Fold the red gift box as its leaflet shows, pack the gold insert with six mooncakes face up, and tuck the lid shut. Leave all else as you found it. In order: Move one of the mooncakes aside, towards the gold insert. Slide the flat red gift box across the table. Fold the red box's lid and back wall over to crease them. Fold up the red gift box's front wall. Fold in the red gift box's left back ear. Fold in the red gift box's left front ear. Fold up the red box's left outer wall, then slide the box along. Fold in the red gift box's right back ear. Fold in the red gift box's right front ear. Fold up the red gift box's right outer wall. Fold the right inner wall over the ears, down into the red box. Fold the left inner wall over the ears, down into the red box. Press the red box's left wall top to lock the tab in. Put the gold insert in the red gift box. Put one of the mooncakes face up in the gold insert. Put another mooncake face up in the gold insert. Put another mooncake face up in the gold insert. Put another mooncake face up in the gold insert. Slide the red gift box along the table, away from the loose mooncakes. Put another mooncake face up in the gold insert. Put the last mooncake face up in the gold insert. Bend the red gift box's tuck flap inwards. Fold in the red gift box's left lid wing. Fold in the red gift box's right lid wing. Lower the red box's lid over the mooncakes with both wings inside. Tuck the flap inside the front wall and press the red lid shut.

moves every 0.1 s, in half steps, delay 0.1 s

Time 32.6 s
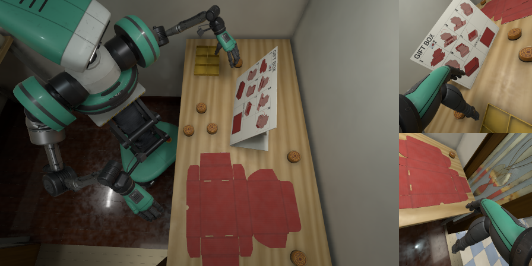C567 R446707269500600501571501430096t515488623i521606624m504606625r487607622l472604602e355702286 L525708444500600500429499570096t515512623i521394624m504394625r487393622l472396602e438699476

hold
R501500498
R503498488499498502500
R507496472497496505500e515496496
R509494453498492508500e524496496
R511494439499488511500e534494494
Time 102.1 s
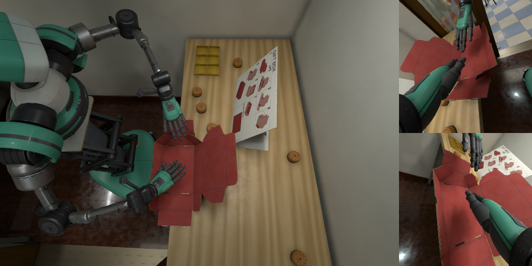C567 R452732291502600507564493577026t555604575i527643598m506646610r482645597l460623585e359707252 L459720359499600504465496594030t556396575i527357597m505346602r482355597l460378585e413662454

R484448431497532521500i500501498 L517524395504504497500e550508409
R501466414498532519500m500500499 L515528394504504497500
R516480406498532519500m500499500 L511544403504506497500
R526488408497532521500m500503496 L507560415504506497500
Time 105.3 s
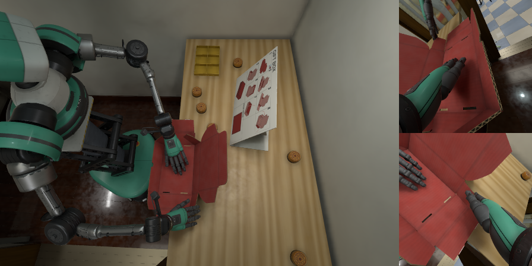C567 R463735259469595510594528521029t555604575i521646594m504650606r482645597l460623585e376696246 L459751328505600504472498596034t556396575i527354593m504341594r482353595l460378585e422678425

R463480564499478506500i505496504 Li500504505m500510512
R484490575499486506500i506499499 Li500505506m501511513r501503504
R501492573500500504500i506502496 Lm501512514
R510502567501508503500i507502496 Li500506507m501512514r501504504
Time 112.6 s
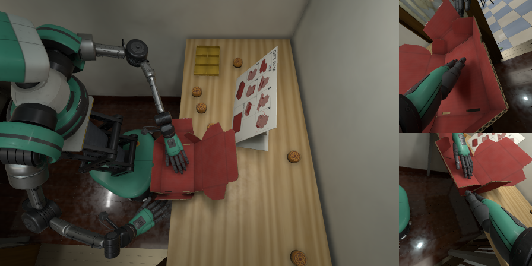C567 R432742254493599508576500565028t555604575i526644597m505650606r482645598l460623585e341708255 L460750328506600501471501596029t556396575i527357597m503348603r482355598l460378585e422678426

R399488489495510497500i502503495 L528524507m508525520
R435476491496510494500i499502497 L548524505
R505470480502514486500i498499501 L558526503m503523518
R566468467507518481500 L555518497m494521517
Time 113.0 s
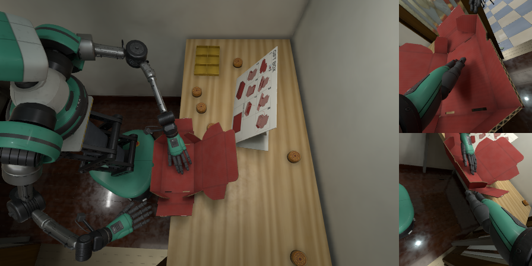C567 R413739251497600506582499558029t555604575i529646594m505650606r482645598l460623585e324708264 L464749328506600500472501596028t556396575i528357597m516350605r482355598l460378585e422678424

R590468461508520479500 L540500490m490520517
R590468465509518477500i500499501m500499500 L520474490m488519516e515468465
R586466468507518477500m500503496 L511446496m488519515e518454482
R586464468508520475500 L504426502m491511508e516450494
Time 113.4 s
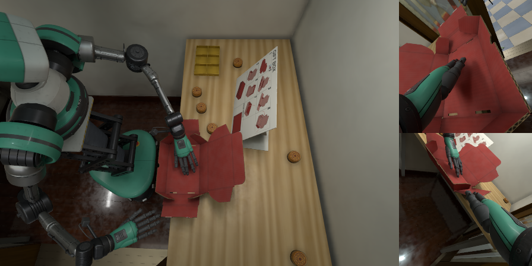C567 R428733244512599510587484547028t555604575i527644596m505649607r482645598l460623585e332710262 L471746326505600503473499596024t556396575i527357597m513358612r482355598l460378585e423677418

R584462467506520474500 L500412500m495496497e512454503
R583462469506520474500 L494424499504490502500m498481485e509456509
R583464469507520477500 L484452497503478504500m500482485
R566474474505516480500 L476474495502466505500m501487488
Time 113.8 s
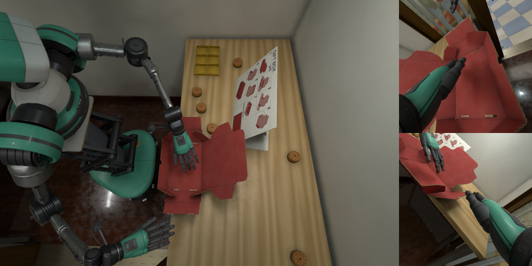C567 R446726238530595512588467534028t555604575i527643597m505650606r482645598l460623585e343713261 L472731326503600507470494595023t556396575i527357597m504361615r482355598l460378585e426668419

R536486486 L472482493500462504500m501494493
L472482493501462503500
L471482495501462503500
L471482495500462504500
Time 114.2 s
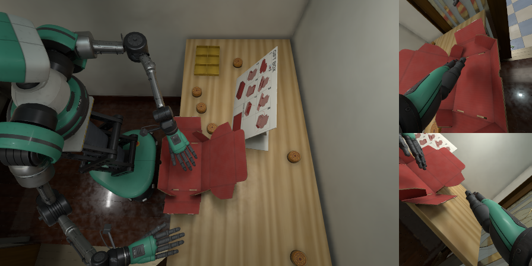C567 R455722234539591512587459527028t555604575i527643597m505650606r482645598l460623585e349713260 L467727325499600508448492585029t556396575i527357597m505348602r482355598l460378585e426664421

L472484493500460504500
L472484493500462504500
L472484493500462504500e503484488
L473482496500462504500
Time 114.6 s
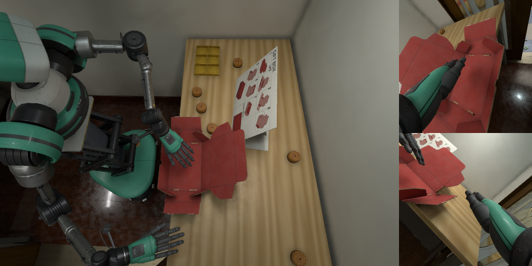C567 R455722234539591512587459527028t555604575i527643597m505650606r482645598l460623585e349713261 L461723324495600507428491568029t556396575i527357597m505347602r482355598l460378585e427662420

L471482495503462504500
L472482493503462504500
L472484493500462504500
L474484494500462504500
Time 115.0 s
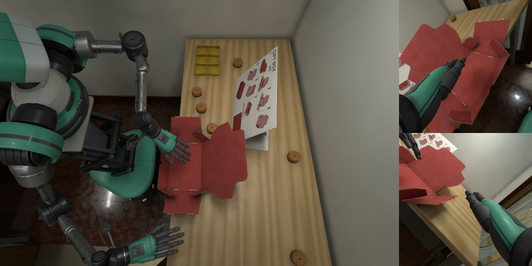C567 R455722235539591512587459527028t555604575i527643597m505650606r482645598l460623585e349713261 L455720323490599506412489547029t556396575i527357597m505347602r482355598l460378585e427659417

L471484495500462504500
L478486496501470503500
L487492498
L497498501502496501500
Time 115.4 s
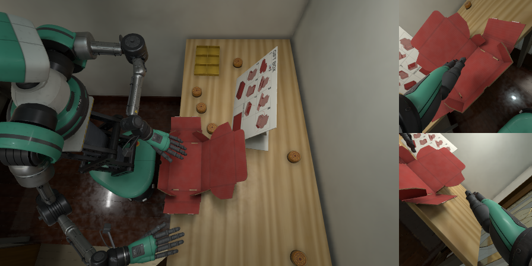C567 R455722234539591512587459527028t555604575i527643597m505650606r482645598l460623585e349713261 L450717322487599503404487524029t556396575i527357597m505347602r482355598l460378585e427659412

L500500500
hold
hold
hold
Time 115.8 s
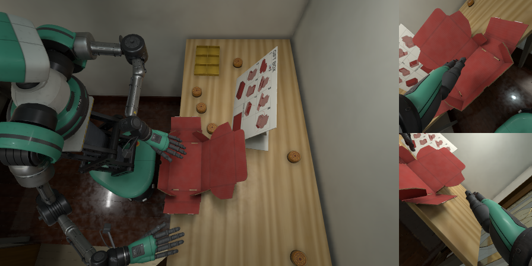C567 R455722234539591512587459527028t555604575i527643597m505650606r482645598l460623585e349713261 L450716321487599503403486522029t556396575i527357597m505347602r482355598l460378585e427659412

hold
R498498499 L498500499
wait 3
Rt504498501i500499502
Rt519481511i498491510m500498501r500498502
Rt521453530i496479519m499482512r502489510l502497504
Rt499425543i495472521m499466517r503479517l505491510
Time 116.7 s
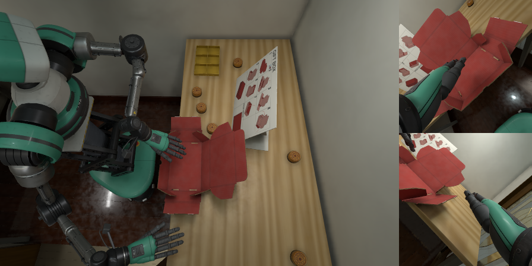C567 R455722234539591512587459527031t562599578i526641600m505649607r482644598l460623585e349713261 L449717321487599503403486522029t556396575i527357597m505347602r482355598l460378585e427659411

Rt456411539i496474516m500464513r504474517l508489511
Rt445430521i498482509m500478506r503481511l508488510
Rt459460504m500489501r502484507
Rt483481497r501489504l503495504
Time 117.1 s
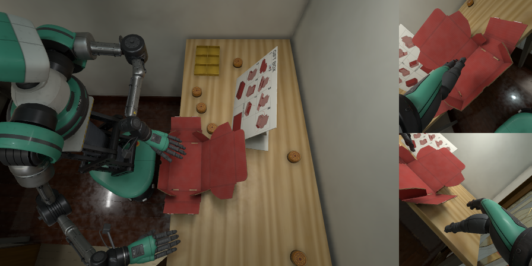C567 R455722234539591512587459527089t538506626i521610623m504611625r487617617l468612597e349713261 L449717321487599503403486522029t556396575i527357597m505347602r482355598l460378585e427659411

Rt490493498m500498500l502497502
Lt501500500i500501500
Rl501498501 Lt515514508i499507508m500504505r500501501l500500501
Lt522541526i497519518m499517515r502508508l501502503
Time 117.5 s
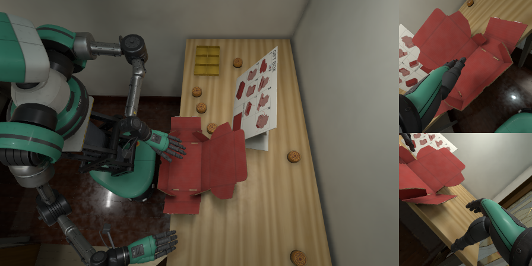C567 R455722234539591512587459527096t517488623i521606624m504607625r487607621l471605601e349713261 L449717321487599503403486522029t556397575i527357597m505347602r482355598l460378585e427659411

Lt506570542i495528522m499530520r503517515l504505506
Rt500499500 Lt466588542i496528518m499534515r504524517l508511511
Lt444576525i497519510m500528509r503527515l510517515
Lt451548506i499510504m500517503r502521509l507512510
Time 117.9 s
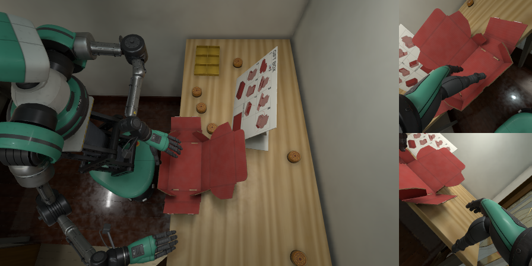C567 R455722234539591512587459527096t515488623i521606624m504607625r487607621l472605602e349713261 L449717321487599503403486522068t566464617i522384620m504377622r485372612l464383591e427659411

Lt477523498m500508502
Lt493509498l501502502
Lt495503499l501500500
hold
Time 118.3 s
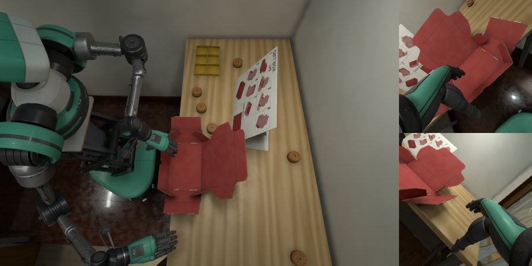C567 R455722234539591512587459527096t515487623i521606624m504607625r487607621l472605602e349713261 L449717321487599503403486522096t520511623i521395624m504394625r487393621l471397603e427659411

R500500500t500503501i500497501m500497500r500497500l500499501
R506512505500492500500 L507522503500498500500
R516526512500482500500t500503501i500495501m500499500 L518552504500496500500e498518499
R524536516500474500500m500499500r500497500l500496502 L522574506e497528496
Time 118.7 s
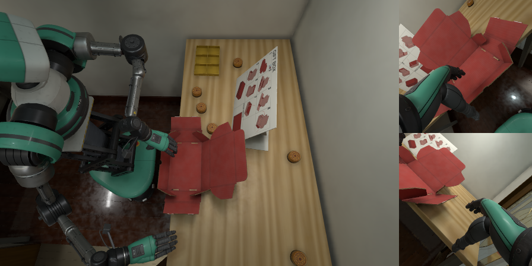C567 R455723235539591513587459528096t515490624i521604625m504604625r487604621l472604602e350713260 L450718321487599503403486521096t515512623i521395624m504394625r487393621l472396602e427659411

R525538516500472500500t500505501i500495501m500498500r500495500l500495503 L522574504500496500500e495530496
R524538516500472500500t500504500i500497500m500496500r500496500l500499501 L514570502e494532495
R522536515500472500500t500505500i500496500m500495500r500496500l500499500 L508566502e494530493
R522536515500472500500t500504500i500497500m500495500r500497500l501496502 L506556501
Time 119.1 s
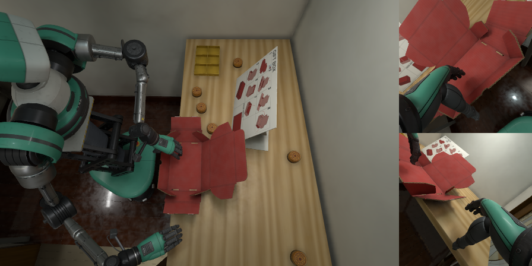C567 R460730238536591520580459544091t515495625i521598626m504602625r488599621l472600604e356712258 L454732322486599503403486519096t515512623i521395624m504394625r487393621l472396602e427665410

R523536517500470500500t500504500i500497500m500495500r500496500l500496502 L515540501t500498501i500502501m500502500r500503500l500501501
R521522526500468500500t500503500i500497500m500495500r500496500l500497501 L519526498499500502500t500497501i500504502m500501500l500502501
R518502533500464500500t500503500m500499500r500495500l500496502 L516518499t500494502i500506502m500501500r500506500l500505503
R515484538501462498500t499501500m500499500r500498500l500501500 L511518501501500503500i500506501r500506500l500505503
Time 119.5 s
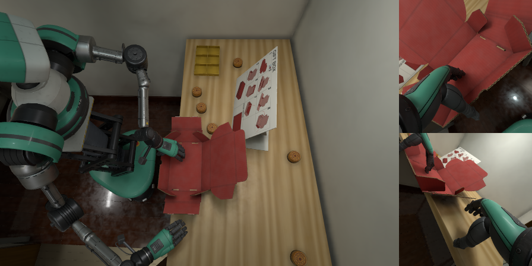C567 R464737242531591527569459559081t516499625i521594625m504596625r488595621l472595607e365709256 L456740322486599503403486519096t515513623i521396625m503396625r487396621l472396603e426669409

R517476539504462497500t499504500i500496500m500495500r500496500l500497501
R520472538506464496500t500504500i500495500
R520470538506462496500t500504500i500495500m500495500r500495500l500496501 L501516503500500504500i500498499
R518474537505462498500t500501500i501500500m500499500
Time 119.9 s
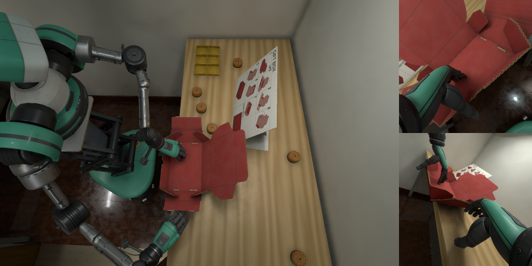C567 R466733250525590536551456574073t515503625i521590625m504591625r488590621l473590609e375705254 L457741322487599503403487519093t515511624i521406627m503400625r487401621l472401605e426670408

R517480535504462500500t500505500i500498500m500499500r500496500l499500500 Lt500496501i500496499
R518484533504462500500t500506500i500497500m500498500 L504514502501500507500t500496501
R518484533505462498500t500505500r500496500l499499499 L508514502502500510500i500496499
R516486541505468498500t500504500i500496500m500497500l500500499 L509514500503500512500
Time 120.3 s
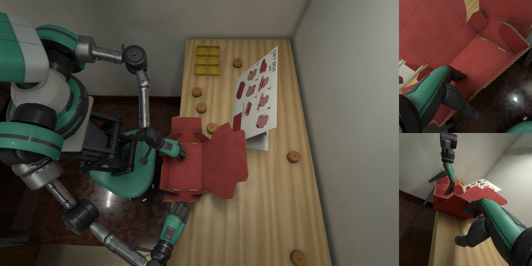C567 R469728258515588544529453583065t515508625i521587625m504589625r488586621l473585610e387699254 L457741322487599502403487519091t515509624i521406627m503400625r487401621l472402605e426670408

R513490546507476499500t500504500i500496500m500497500r500496500l500499499 L508514502503500512500
R511494552506480501500t500504500i500496500m500497500l499501498 L508514502501500512500
R509494551506482501500t500504500i500496500m500497500 L509514500501500512500
R508496535504488500500t500504500i500496500m500497500 L511514501503500512500
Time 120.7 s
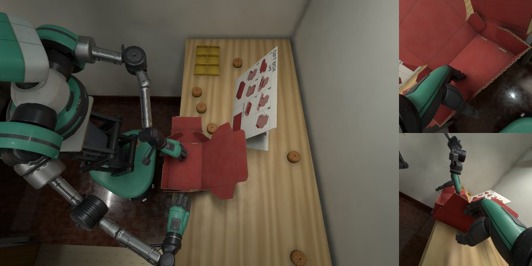C567 R471725267507586551512449585056t515513625i521582625m504584625r488582621l473582611e396696258 L459740322483598503403482519089t515509624i521406627m503404625r487401621l472402605e426670407

R506500516t500499500i500499500 L511516501503500512500
Rt500498500i500501500m500499500 L511516501503500512500t500493502i500501499m501495501r500505500l501504502
L509516500503500512500i500501498
L508516502503500512500
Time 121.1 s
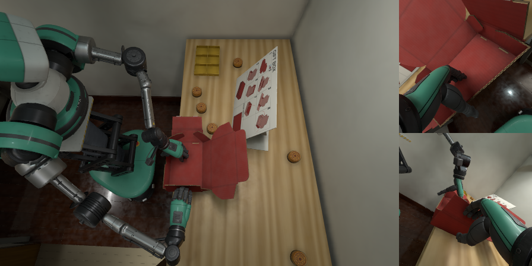C567 R471725272505585553508447585051t515514625i521580625m504580625r488581621l472583609e398696259 L460740321479598504404478519086t515508624i520407628m504405625r487403621l472402606e426670406

L505518503502500514500m500495500
L506518501502500514500
Rm501501501 L506516501505500513500
L505518503504500511500
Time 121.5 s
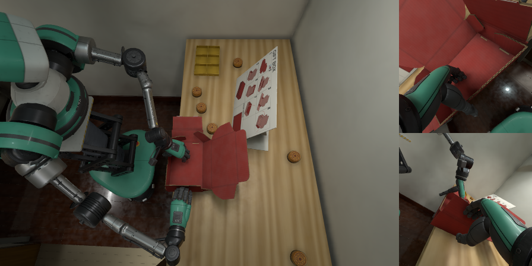C567 R471725272505585553508447584052t515513624i521580625m504580625r488581621l472583609e398696259 L462740321474597504405474519082t514505625i520409626m504407625r487406621l473405607e425670404

Lt501493500i501501500m500495500r500502500l500501501
Rm500501500
L501518503t501493500i501501500m500496500r500503500l500502501
Lt500494500i500502500m500498501r500505500l500503501
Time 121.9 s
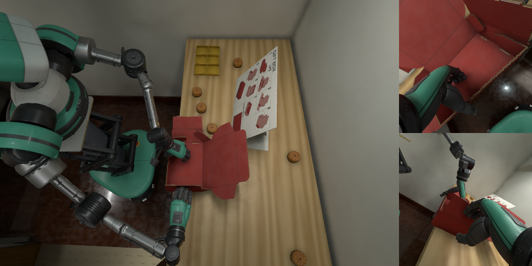C567 R471725272505585553508447584052t515513624i521580625m505580626r488581621l472583609e397696259 L462740321473596504406473519076t515501625i520411625m504408625r487408621l473408608e425670404

Lt500494500i500503500m500499501r500505500l500503501
hold
R507502499m499501499
hold
